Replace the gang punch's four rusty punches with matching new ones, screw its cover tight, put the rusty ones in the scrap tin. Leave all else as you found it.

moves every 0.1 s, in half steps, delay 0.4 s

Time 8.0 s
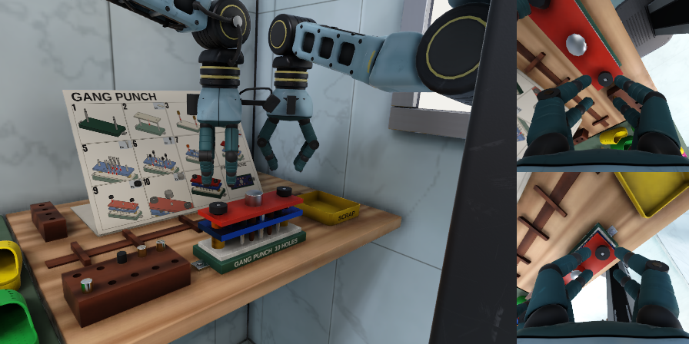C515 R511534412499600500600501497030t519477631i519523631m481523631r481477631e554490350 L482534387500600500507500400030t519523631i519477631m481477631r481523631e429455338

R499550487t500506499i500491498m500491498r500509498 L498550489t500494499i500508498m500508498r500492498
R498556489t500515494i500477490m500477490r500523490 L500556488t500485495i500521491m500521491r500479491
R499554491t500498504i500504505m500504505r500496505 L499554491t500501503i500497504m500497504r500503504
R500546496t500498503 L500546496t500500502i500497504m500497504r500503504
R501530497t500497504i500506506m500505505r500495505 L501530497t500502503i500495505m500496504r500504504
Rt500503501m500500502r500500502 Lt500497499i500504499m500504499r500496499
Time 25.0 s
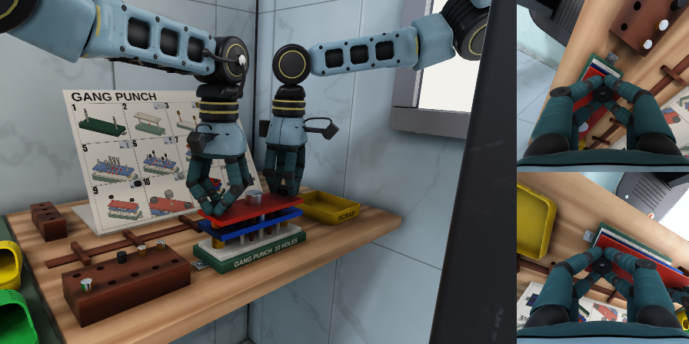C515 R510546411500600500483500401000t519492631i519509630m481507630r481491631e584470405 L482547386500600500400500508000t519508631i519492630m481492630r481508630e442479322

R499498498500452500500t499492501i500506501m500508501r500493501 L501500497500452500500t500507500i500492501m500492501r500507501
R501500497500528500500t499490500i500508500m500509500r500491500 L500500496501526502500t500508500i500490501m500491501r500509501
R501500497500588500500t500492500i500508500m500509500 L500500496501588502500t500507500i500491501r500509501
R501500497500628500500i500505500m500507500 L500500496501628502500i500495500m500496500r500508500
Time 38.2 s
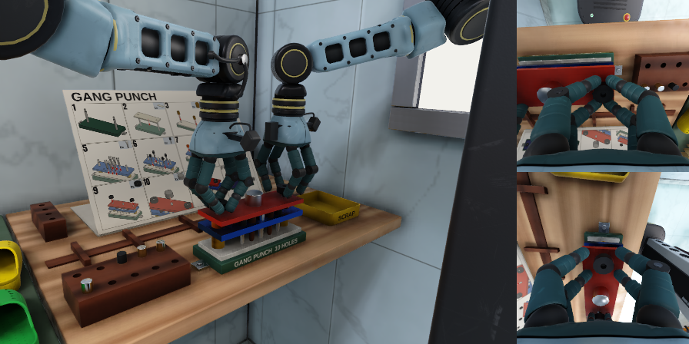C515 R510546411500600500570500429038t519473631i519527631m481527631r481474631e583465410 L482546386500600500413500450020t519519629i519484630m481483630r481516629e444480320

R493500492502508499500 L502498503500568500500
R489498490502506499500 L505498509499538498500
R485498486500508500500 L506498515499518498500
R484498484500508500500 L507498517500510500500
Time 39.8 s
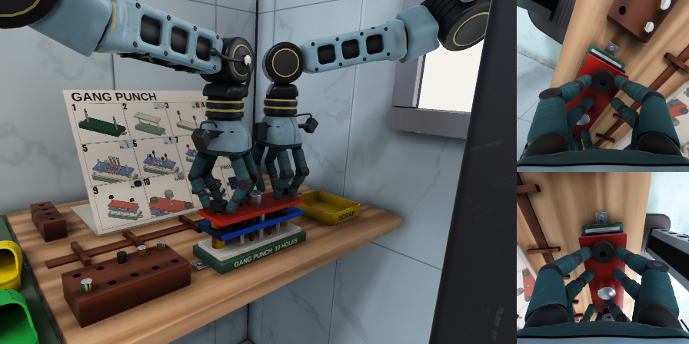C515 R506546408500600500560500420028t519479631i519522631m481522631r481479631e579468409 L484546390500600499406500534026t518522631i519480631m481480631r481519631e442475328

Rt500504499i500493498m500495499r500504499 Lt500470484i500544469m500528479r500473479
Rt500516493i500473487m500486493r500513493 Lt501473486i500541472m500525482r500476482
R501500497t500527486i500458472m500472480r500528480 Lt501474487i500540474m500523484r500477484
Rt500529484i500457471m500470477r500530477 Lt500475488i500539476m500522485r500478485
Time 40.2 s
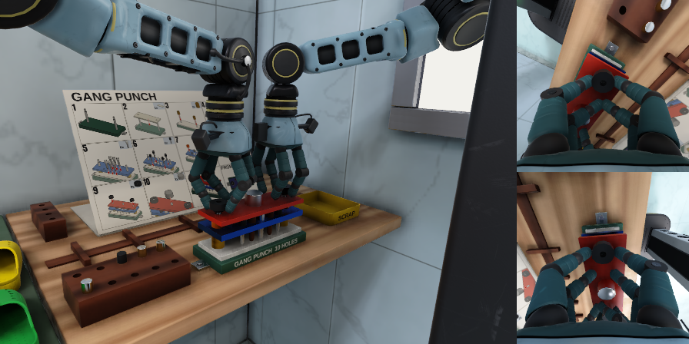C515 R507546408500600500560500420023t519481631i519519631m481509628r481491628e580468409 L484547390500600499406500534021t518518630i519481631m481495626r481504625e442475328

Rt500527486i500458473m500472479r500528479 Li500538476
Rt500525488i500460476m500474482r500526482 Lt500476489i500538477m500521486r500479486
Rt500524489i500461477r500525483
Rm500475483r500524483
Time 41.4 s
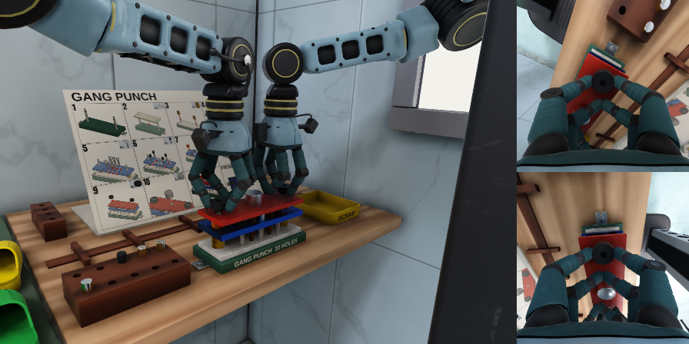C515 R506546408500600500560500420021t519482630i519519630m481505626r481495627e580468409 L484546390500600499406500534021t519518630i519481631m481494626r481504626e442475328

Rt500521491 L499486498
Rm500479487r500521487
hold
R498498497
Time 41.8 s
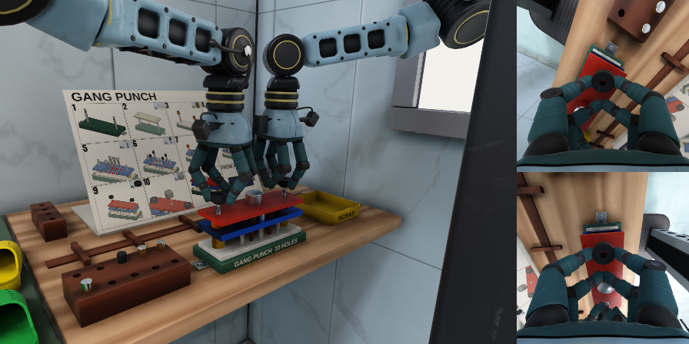C515 R507542408500600500560500420021t519482630i519519631m481505627r481495627e581466410 L484542390500600500406500534021t519518630i519481631m481494626r481504626e441474328

Ri500466482m500480488r500520488
R499498503 L497498499500502500500
R499498519500496500500t500520492i500467483 L487498505500506500500
R500496544500492500500 L470496513502514499500
R500496579500486500500 L448496526502524499500
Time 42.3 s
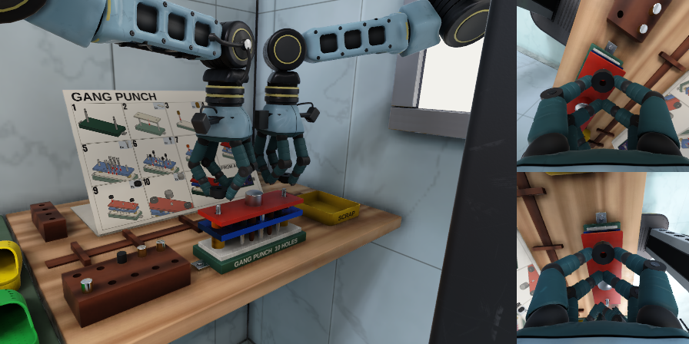C515 R507541408500600500560500420021t519482630i519519630m481505627r481495627e581466410 L484541390500600499406500534021t519518630i519481631m481494626r481504626e440474328

R500502607502480499500m500481488r500519488 L427498538500534500500
R501526617503476501500t500519492 L415504545500540500500
R502558606501474502500 L417520544501542502500i501537477
R503594572501476502500 L430548534503542501500
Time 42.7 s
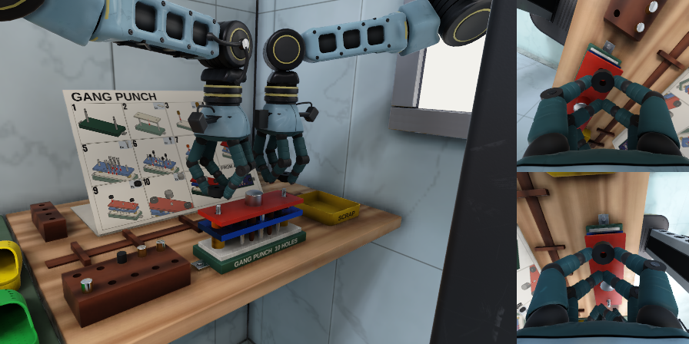C515 R507540412500600500562500422021t519482630i519519631m481505627r481494627e580465411 L481541392500600500408500538021t519518630i519481631m481494626r481504626e439472329

R503614537503480501500 L449578523503540501500
R504610511503484501500 L473602509501536502500
R503594501 L488608500501528502500i501537477
R502570496503494501500 L500596496501520502500i501537477
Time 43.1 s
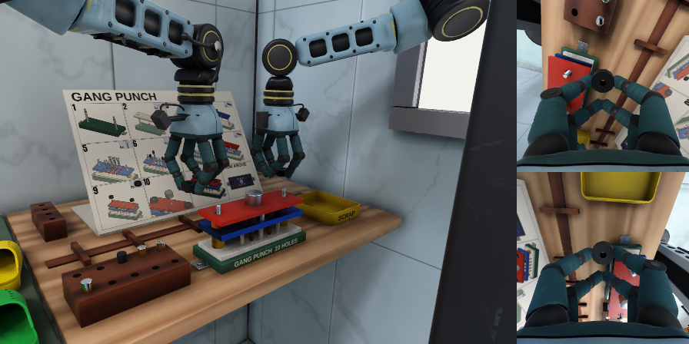C515 R507546430500600499572500431021t519482630i519519630m481505627r481494627e576465413 L468542399500600499418500557021t519518630i519481631m481494626r481504626e437468332

R501548495 L502576496503514501500i501537477
L502554496i501537477
R500510496t500513496i500477491m500487493r500513493 L501536495i501537477
Rt500503499i500494498m500497498r500503498 L500520496i501537477
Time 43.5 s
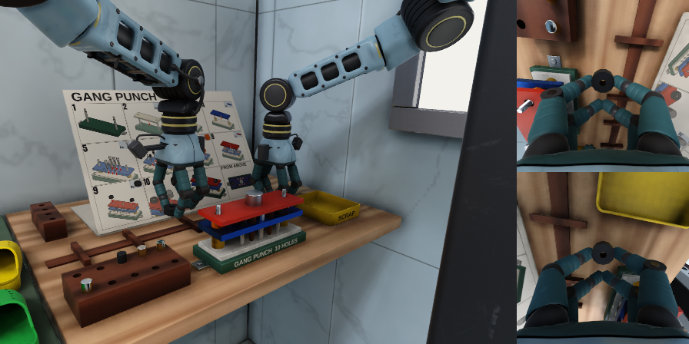C515 R507563434500600499578500437021t519482630i519519630m481505627r481494627e569470410 L463558401500600499431501572021t519518630i519481631m481494626r481504626e446470336

R500502496t500498500i500502500m500502500r500498500 L500508496500500500500t500484494i501526487m500514492r500486492
Rt500497500i500503500m500503500r500497500 L501502497t500496499i500507498m500503498r500497498
R499500498t500494500i500506500m500509501r500491501 L501500497t500502500i500498500m500499500r500501500
Rt500492501i500507500m500515503r500486503 Lt500504500i500497500m500497500r500503500
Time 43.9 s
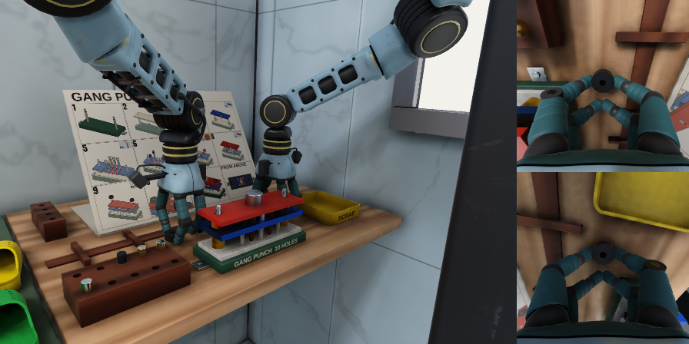C515 R507568434500600500578500438022t519481630i519520631m481505627r481494627e567471409 L464567401500600500434500575021t519518630i519481631m481494626r481504626e453471338

Rt500494501i500508500m500516503r500485503 Lt500506500i500494500m500491501r500509501
Rt500499500i500507500m500512502r500488502 L500500496t500507500i500493500m500487503r500515503
R501498497t500501500i500506500m500508501r500493501 Lt500505501i500492500m500486504r500515504
Ri500501500r500496501 Lt500501500i500493500m500489503r500513503
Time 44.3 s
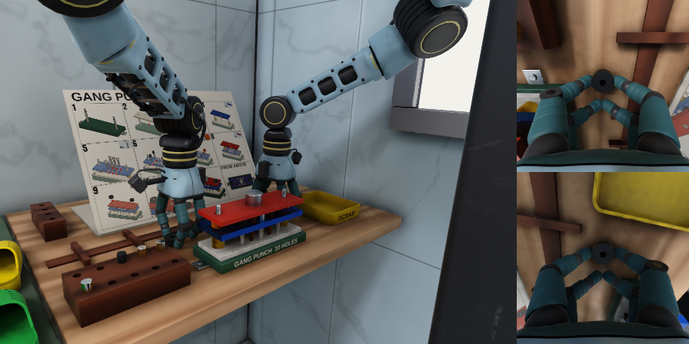C515 R507568433500600500578500438031t519476630i519523631m481510628r481489628e567471408 L464568401500600500434500575025t519521630i519480631m481492627r481506626e454470338

Rt500497500m500506501r500494501 Lt500499501m500492502r500508503
R501488497t500485500i500511500m500517501r500483501 L500490496i500498500
R499472498t500479500i500517500m500522500r500478500 L500476496i500500501r500503501
R499442498 L500450496i500502500
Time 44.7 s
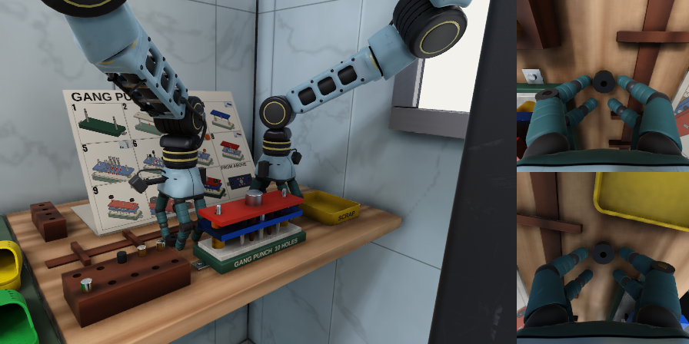C515 R507568434500600500578501438042t519473631i519531631m481524630r481476630e567471408 L464568401500600500434500575037t519527630i519474631m481480629r481519629e454470338

R499412498i500510500m500511500 L498422497
R497386490m500505500 L498396497i500502500m500499500
R494372478499502498500 L500380496
R485388446499506498500 L502374483e429480474
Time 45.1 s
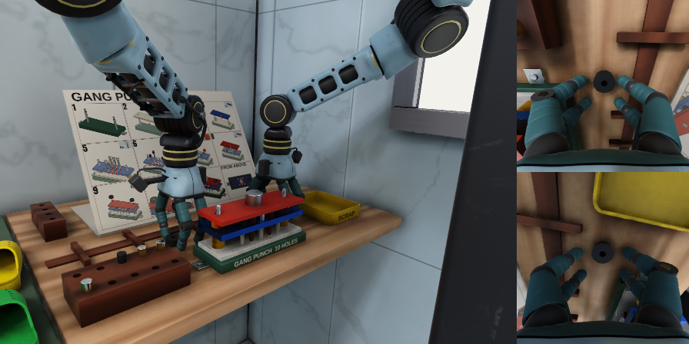C515 R507566434499600500578501438067t519458631i519541631m481541631r481460631e569470409 L464567401500600500434500575039t519526631i519471631m481475631r481526631e450471337

R476414415499512498500 L504378463
R466450386499516498500 L505402432
R460474368497520499500 L507434401
R457494363498520501500 L509466381
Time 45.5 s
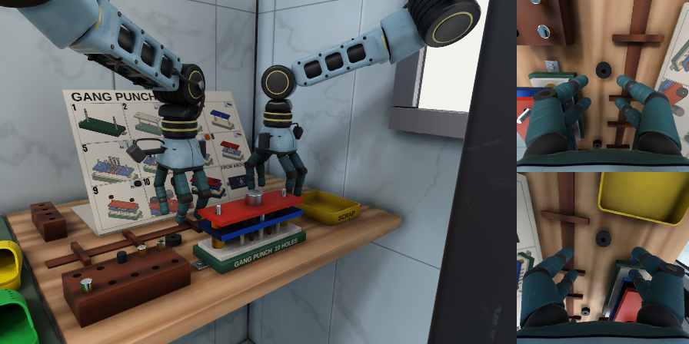C515 R507548432499600501578501437079t519452631i519548631m481548631r481453631e576464413 L464550401500600500434500575037t519526631i519473631m481474631r481526631e437468333

R459508366498520501500 L510486374
R469524395500514500500 L511494392
R481536435 L509498416
R492540470 L506500448
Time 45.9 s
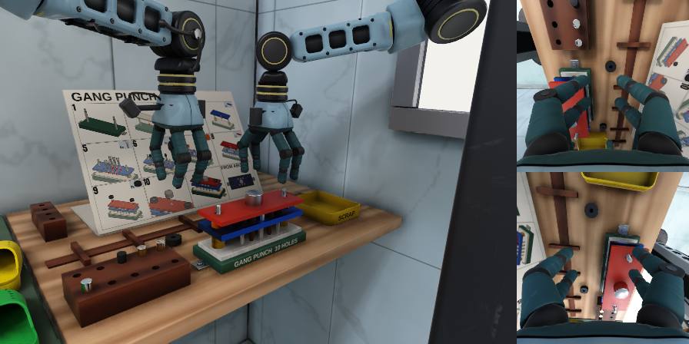C515 R502540417500600501573501431079t519452631i519548631m481548631r481453631e576465412 L464536393500600501434499575037t519526631i519473631m481474631r481526631e428467326

R498536489
R501530497
R502528499
R502520499
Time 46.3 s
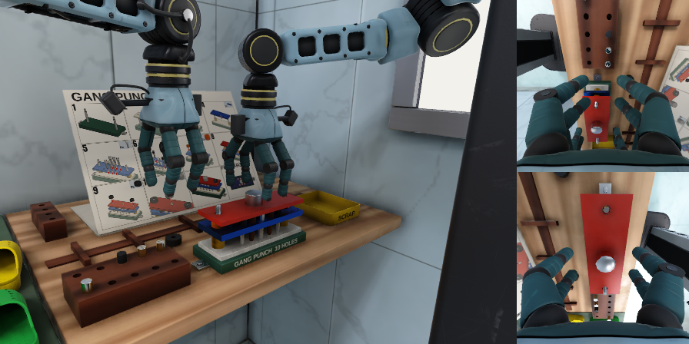C515 R496544399500600501566500425079t519452631i519548631m481548631r481453631e570472407 L466534374500600501434499575037t519526631i519473631m481474631r481526631e420468313

R501512497t500503500i500498500m500498500r500503500
Rt500508500i500493500m500493500r500507500
R501502497t500514500i500479499m500479499r500522499
Rt500506500i500494500m500494500r500506500
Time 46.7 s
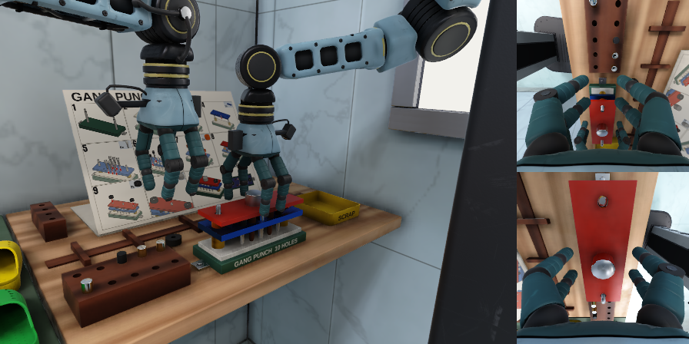C515 R496549398500600500566500425079t519452631i519548631m481548631r481453631e569473406 L466535372500600500434500575037t519526631i519473631m481474631r481526631e420468312

Rt500501500i500499500m500500499r500500501
Rt500517498i500475496m500475496r500526496
Rt500534491i500451483m500451483r500549482
Rt500544483i500439468m500440469r500561467
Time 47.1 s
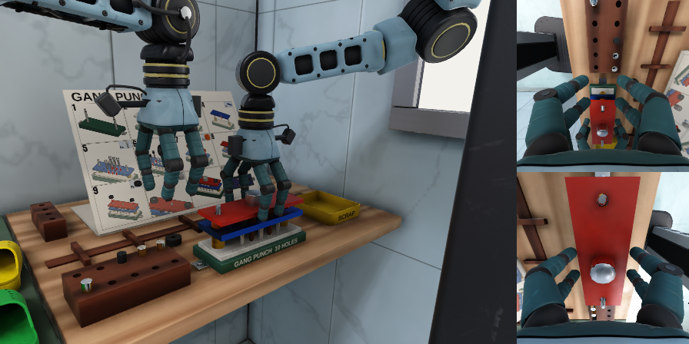C515 R496550398500600500566500425066t519459631i519541631m481541631r481459631e569474406 L466535372500600500434500575037t519526631i519473631m481474631r481526631e420468312

Rt500540485i500442471m500443472r500558470
Rt500534490i500448479m500449479r500551478
R501498497t500530492i500453483m500454484r500545483
R501496497t500527494i500458486m500458487r500541486
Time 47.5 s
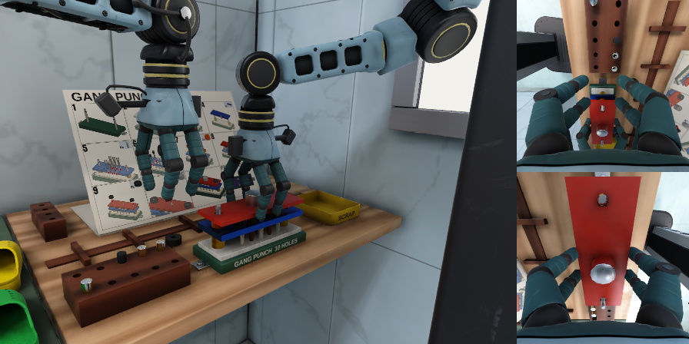C515 R496550398500600500566500425061t519462630i519539631m481539631r481462631e569474406 L466535372500600500434500575037t519526631i519473631m481474631r481526631e420468312

R501486497t500525495i500460488m500461489r500538488
R501476497t500524495i500462489m500462490r500537489
R501464497t500523496i500463490m500463491r500536490
R502458499500502500500
R502452499m500463490
R500454500
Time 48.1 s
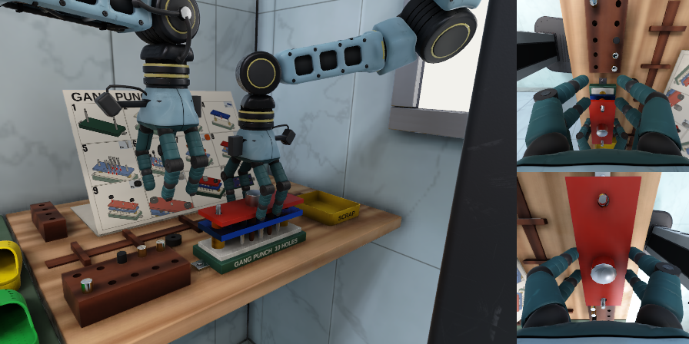C515 R496550398500600500566500425061t519462630i519540631m481539631r481462631e569473406 L466535372500600500434500575037t519526631i519473631m481474631r481526631e420468312

R499466498t500524495i500461489m500461489r500537489
R499480498
hold
hold
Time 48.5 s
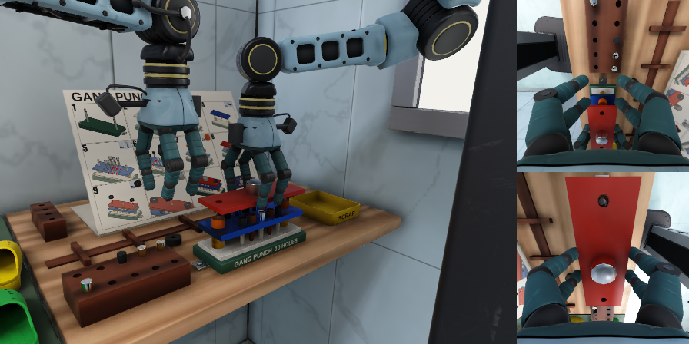C515 R496543398500600500566500425061t519462630i519540631m481540631r481462631e571472408 L466535372500600500434500575037t519526631i519473631m481474631r481526631e420468312

hold
R492496510
R480496526
R460496554
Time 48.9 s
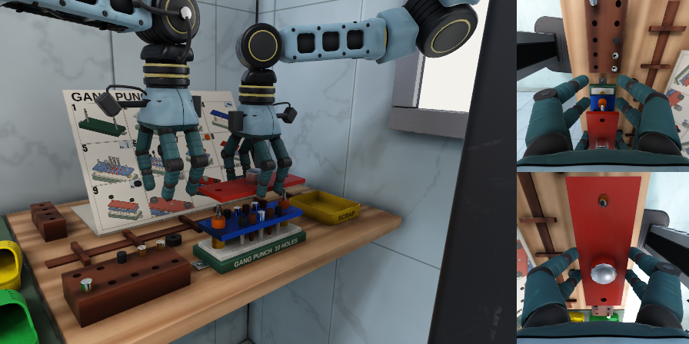C515 R496540398500600500566500425061t519462630i519540631m481540631r481462631e571471408 L466535372500600500434500575037t519526631i519473631m481474631r481526631e420468312

R441498578
R429498597
R422502604
R426522599
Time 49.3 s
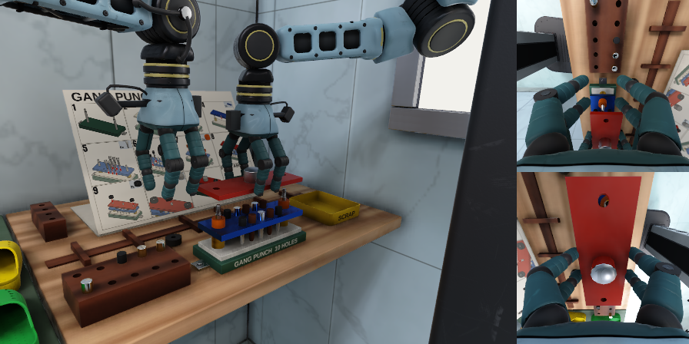C515 R493540402500600500566500425061t519462630i519540631m481540631r481462631e568471409 L466534372500600500434500575037t519526631i519473631m481474631r481526631e420468312

R437550586
R457582557
R477604532 Lt500499500i500501500r500499500
R494602510 L505500501503500498500t500495499i500506499m500506499r500493499
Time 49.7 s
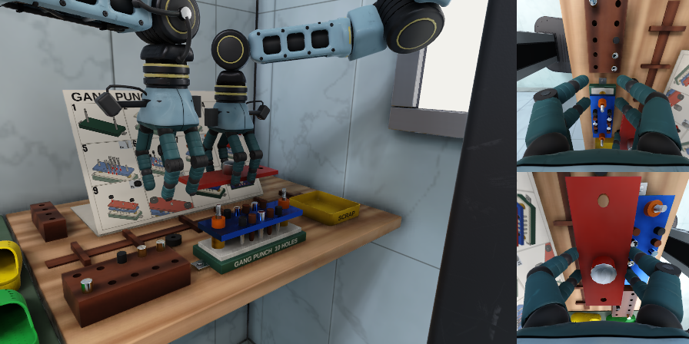C515 R481542418500600499566499425061t519462630i519540631m481540631r481462631e555469410 L466535372500600500434500575037t519526631i519473631m481474631r481526631e420468312

R501586502 L513500506508500493500t500499500i500501500m500500501r500499500
R503562498 L523504516516500484500i500501500m500501500
R503542498 L534506526521500476500
R502522496 L540510532525500471500
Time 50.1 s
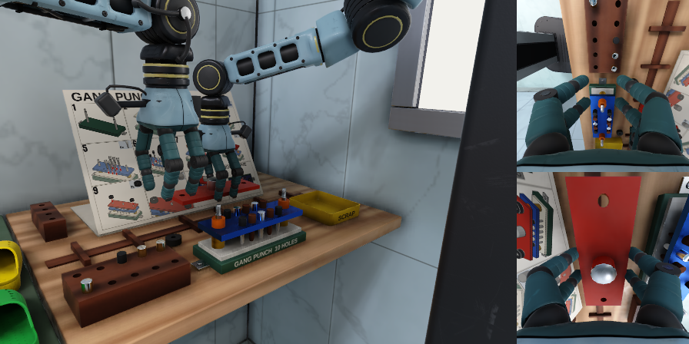C515 R475557426500600499566499425061t519462630i519540631m481540631r481462631e542471405 L466535372500600500434500575035t519525631i519474631m481474631r481525631e420468312

R503510498t500518497i500471494m500470494r500529494 L541508534527500470500
R503504498t500506499i500490499m500490499r500510499 L535508528523500475500
Rt500499500i500501500m500501500r500499500 L527504522517500481500
Rt500497500i500503500m500503500r500497500 L516502512510500489500
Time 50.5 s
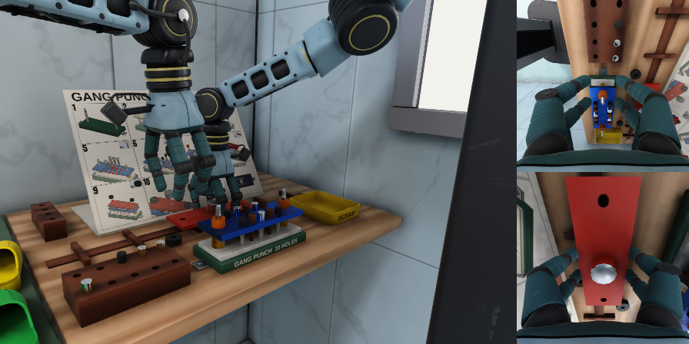C515 R475566426500600500566500425061t519462630i519540631m481540631r481462631e536472401 L471536376511599510434500575033t519525631i519475631m481475631r481525631e421470310

Rt500495500i500505500m500505500r500495500 L507500505506500494500
Rt500492500i500508500m500508500r500492500 L503500501
R501500497t500493501i500506500m500506500
Rt500496501i500502500m500503500r500496500
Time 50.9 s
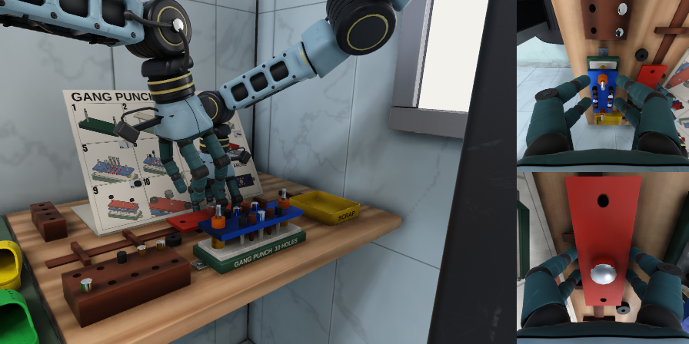C515 R475567426500600500566500425066t519460630i519542631m481542631r481460631e536472400 L476537381523595520434500575033t519525631i519475631m481475631r481525631e421471307

Rr500499500
Rt500501500m500499500
hold
Re498510485
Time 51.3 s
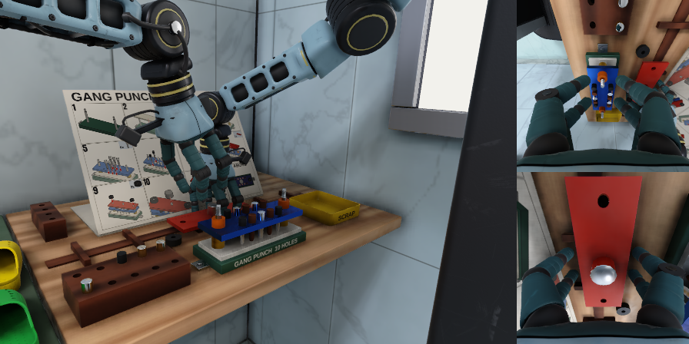C515 R475567426500600500566500425080t519452631i519548631m481548631r481453631e536472400 L476537381524595521434500575033t519525631i519475631m481475631r481525631e421472307

Re498518476
Re496522470
R502498499e495520468
Re493518469
hold
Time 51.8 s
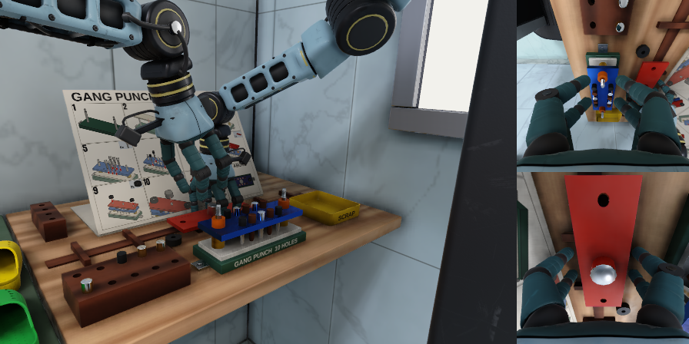C515 R475567426500600500566500425078t519453631i519547631m481547631r481453631e536473399 L476537381524595521434500575033t519525631i519475631m481475631r481525631e421472307

R503500498
hold
hold
hold
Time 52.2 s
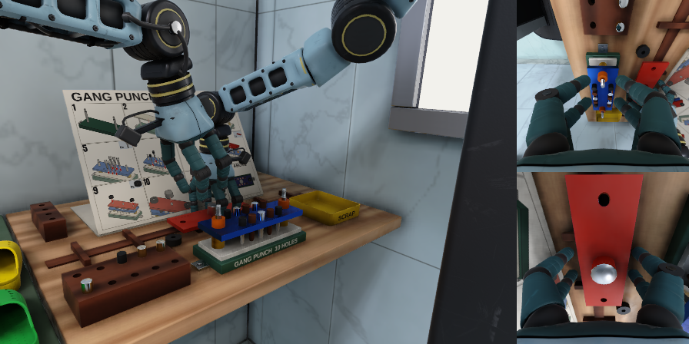C515 R475567426500600500566500425078t519453631i519547631m481547631r481453631e536477394 L476537381524595521434500575033t519525631i519475631m481475631r481525631e421472307

R503482498
R502464499
R502436499
R503412498
R509388495498500501500
